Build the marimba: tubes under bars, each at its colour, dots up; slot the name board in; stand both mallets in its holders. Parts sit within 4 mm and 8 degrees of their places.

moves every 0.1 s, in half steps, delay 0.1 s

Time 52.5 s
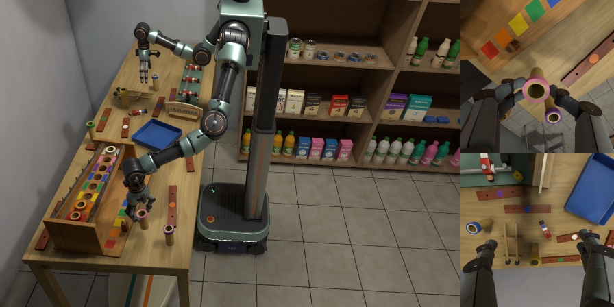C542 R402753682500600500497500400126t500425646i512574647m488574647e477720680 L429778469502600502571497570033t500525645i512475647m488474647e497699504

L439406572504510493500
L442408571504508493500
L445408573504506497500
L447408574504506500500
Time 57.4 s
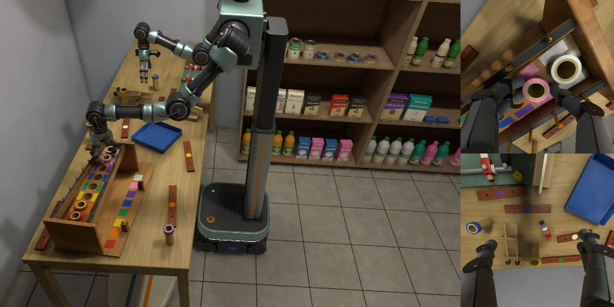C542 R401753682500600500497500400126t500425646i512574647m488574647e477720680 L382771534500600499573501569039t500528645i512472646m488472646e461709546

L503496499t500503500m500497500
L503478499i500498500
L503458499t500501500i500499500m500499500
L505440498497498501500i500501500m500501500
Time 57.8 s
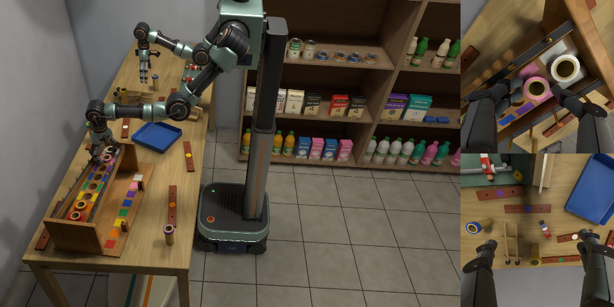C542 R401753682500600500497500400126t500425646i512574647m488574647e477720680 L381769534499600499573501569046t500532645i512469646m488468646e461709546

L510434494498498499500t500504500i500497500m500497500
L528442477503494499500
L547456455505490498500
L570476433508488498500i500498500
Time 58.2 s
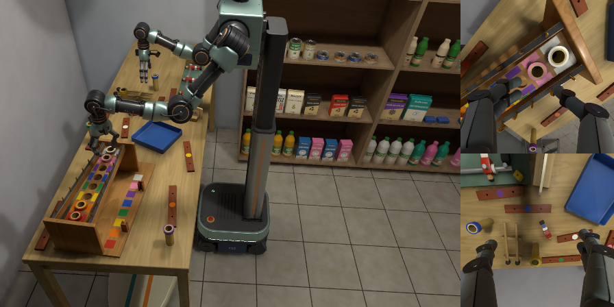C542 R401753682500600500497500400126t500425646i512574647m488574647e477720680 L385756531499600500570501571051t500535645i512467646m488466646e463709542

L587488417508484498500
L593504414507482499500
L594516412507480499500
L591524415505480498500
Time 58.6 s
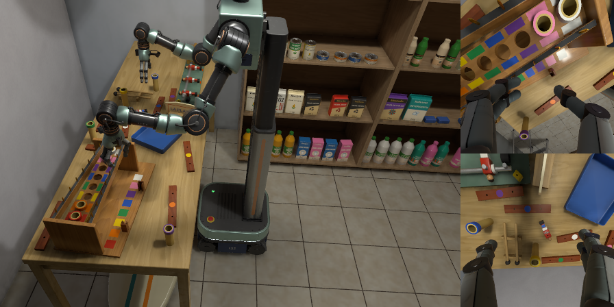C542 R401753682500600500497500400126t500425646i512574647m488574647e477720680 L403755513500600505561496579052t500536645i512466646m488466646e479709522

L589530414504476497500
L584532418501474498500
L587532417501472498500
L587532417499472497500
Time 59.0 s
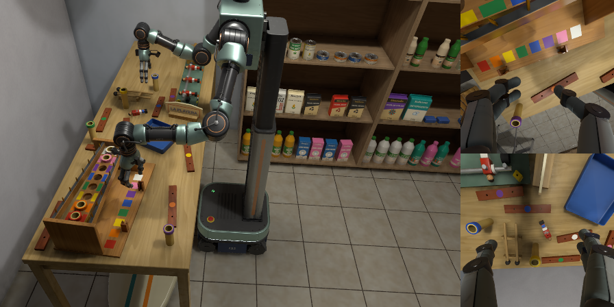C542 R401753682500600500497500400126t500425646i512574647m488574647e477720680 L422763494500600507545494589053t500536645i512466646m488466646e498699504

L587532417497470496500
L587534417496466498500
L588536415494464499500
L583536420494464499500
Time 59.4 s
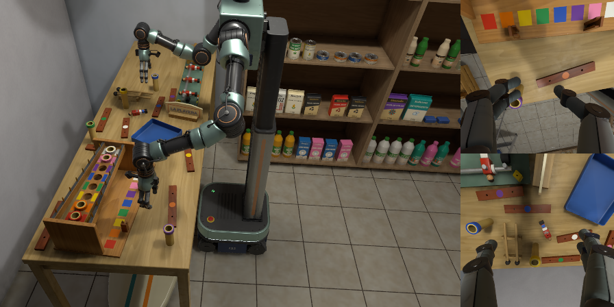C542 R401753682500600500497500400126t500425646i512574647m488574647e477720680 L441771475501600505522495597053t500536645i512466646m488466646e510684493

L573534430493466501500
L560530443493472501500
L543526462495480502500
L524524481496490500500
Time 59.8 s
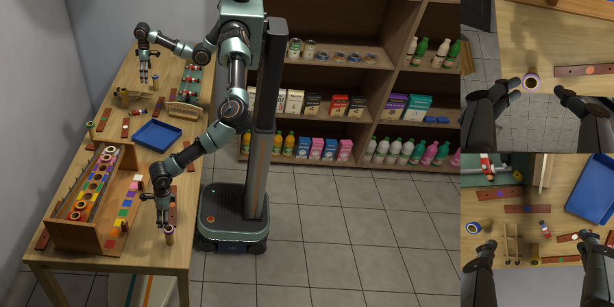C542 R401753682500600500497500400126t500425646i512574647m488574647e477720680 L455778460500600501499499600053t500536645i512466646m488466646e515677491

L511522497
L503512504
L503502504500500500500
hold
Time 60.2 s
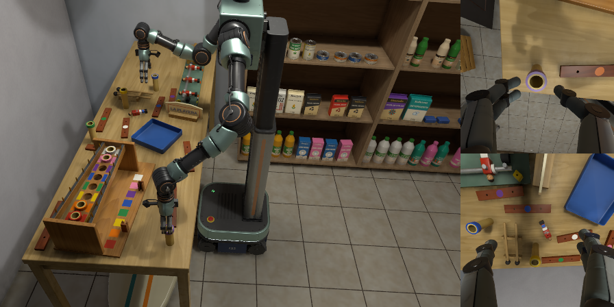C542 R401753682500600500497500400126t500425646i512574647m488574647e477720680 L456782459500600500497500600053t500536645i512466646m488466646e516682493

hold
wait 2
L501496503
L500496504
hold
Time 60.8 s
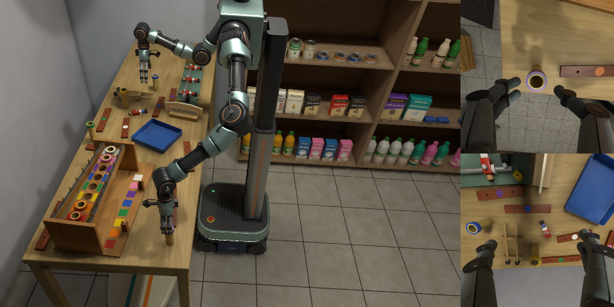C542 R401753682500600500497500400126t500425646i512574647m488574647e477720680 L456782459500600500497500600053t500536645i512466646m488466646e516682493

L503496504
hold
L504496502
L503506499
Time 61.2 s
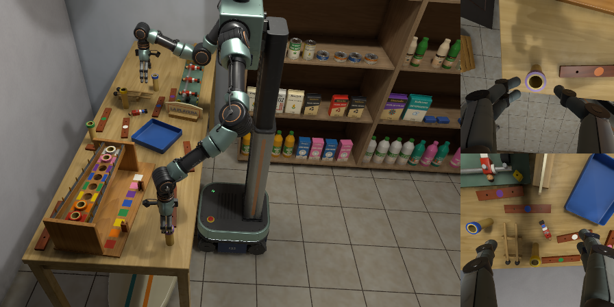C542 R401753682500600500497500400126t500425646i512574647m488574647e477720680 L456782459500600500497500600053t500536645i512466646m488466646e516682492

L503522499
L502532501t500495500i500505500m500505500
L501532503500502500500
L503522504m500505500
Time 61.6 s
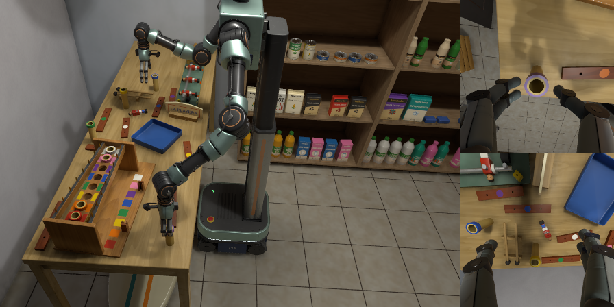C542 R401753682500600500497500400126t500425646i512574647m488574647e477720680 L456788459500600500497500600049t500534645i512468646m488467646e515688495

L504510502t500496500i500505500m500505500
L504502502499500502500t500496500i500505500m500505500
Lt500496500i500505500m500505500
Lt500496500i500505500m500505500
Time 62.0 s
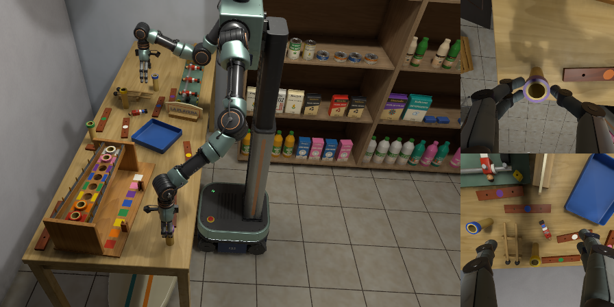C542 R401753682500600500497500400126t500425646i512574647m488574647e477720680 L456791459500600500497500600038t500529645i512473646m488473646e514692497

Lt500501500i500499500m500505500
Lt500499500i500501500m500501500
Lt500495499i500504499m500503499
Lt500490497i500507498m500505498
L501488503t500495499i500504499m500503499
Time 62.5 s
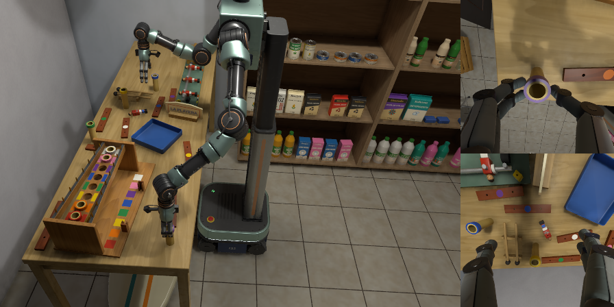C542 R401753682500600500497500400126t500425646i512574647m488574647e477720680 L456790459500600500497500600035t500528645i512475647m488475647e514691497

L499472502t500495499i500504499m500503499
L487454511501498498500t500494499i500505499m500505499
L470442527504496497500t500493498
L449434541505496496500t500492498i500506499m500506499
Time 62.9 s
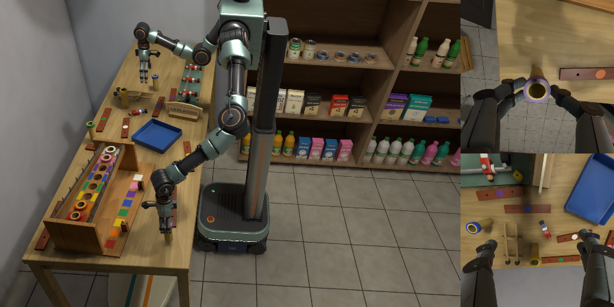C542 R402753682500600500497500400126t500425646i512574647m488574647e477720680 L454784460500600500496500600035t500527645i512475646m488476646e515687495

L432428552506494494500t500491497i500507498m500507498
L424428557505492496500t500490497i500508498
L421426560502490496500
L425428560502488496500t500490497i500508498m500508498
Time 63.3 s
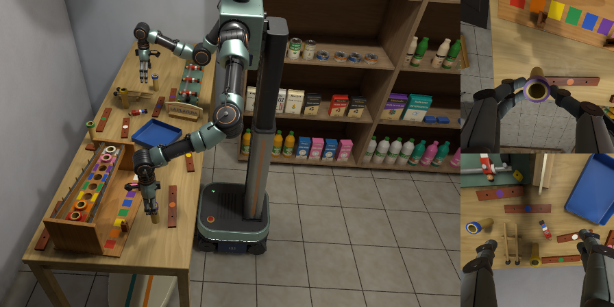C542 R401753682500600500497500400126t500425646i512574647m488574647e477720680 L439769471504600504491497600034t500526645i512475646m488476646e509685494

L427426561503488499500
L426426563502486501500
L429426562500486500500
L428426563500484500500
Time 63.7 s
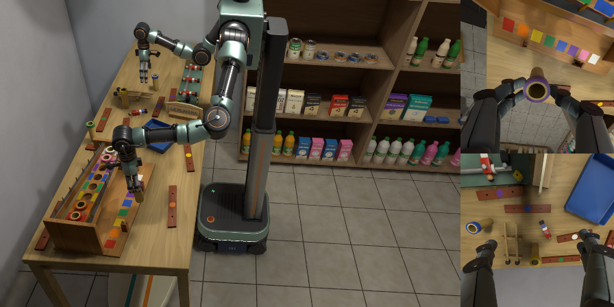C542 R401753682500600500497500400126t500425646i512574647m488574647e477720680 L422754484504600505481496598034t500526645i512475646m488476646e499691498

L425426564499484502500
L425432564500484504500
L421436567499482506500
L421452567497480505500
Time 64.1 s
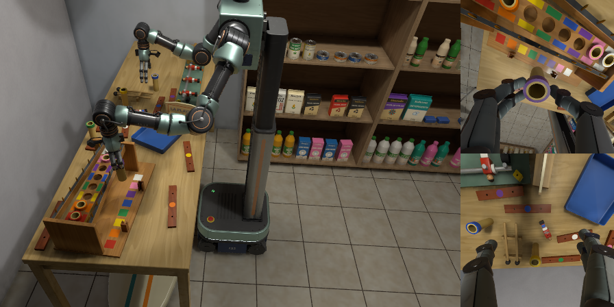C542 R401753682500600500497500400126t500425646i512574647m488574647e477720680 L405739498502600505469495595034t500526645i512475646m488476646e483697508

L416466573497476505500
L420492573496474503500
L424518575494472499500
L442538562494478499500
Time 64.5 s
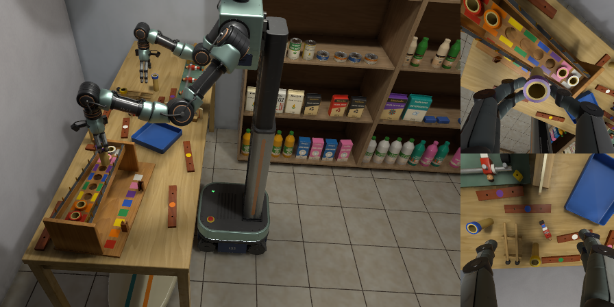C542 R401753682500600500497500400126t500425646i512574647m488574647e477720680 L387735513499600503452497588034t500526645i512475646m488476646e465699524

L465546545496488500500
L487546525496494498500
L500536509
L504520502
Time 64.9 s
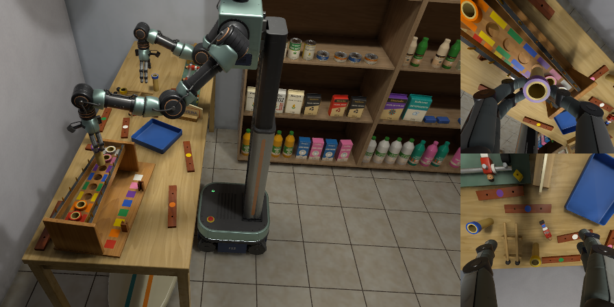C542 R401753682500600500497500400126t500425646i512574647m488574647e477720680 L379745521501600500445501583034t500526645i512475646m488476646e457700536

L504508500
hold
hold
hold
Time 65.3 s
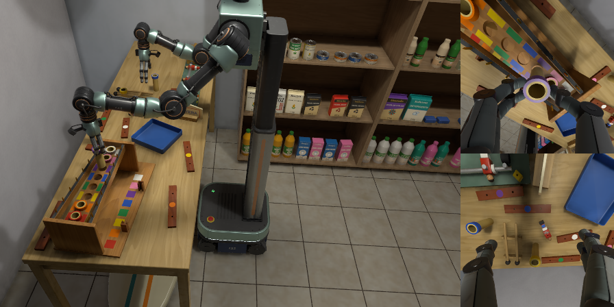C542 R401753682500600500497500400126t500425646i512574647m488574647e477720680 L380747521501600500445500583034t500526645i512475646m488476646e457700537

hold
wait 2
L504504502499500502500
L504512502
L504516502
